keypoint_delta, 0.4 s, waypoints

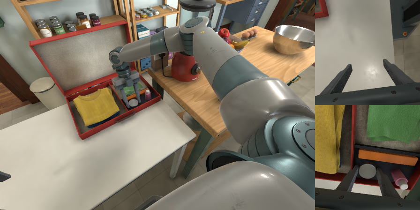R -133 591 521, 15 97 -21, 83 0 56, 58. L -449 485 68, 0 100 0, 56 0 -83, 100. Base. Camera 627, 0 76 65, 100 0 0

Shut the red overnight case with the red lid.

R499489500492500494510500506 L500500500 B500500500
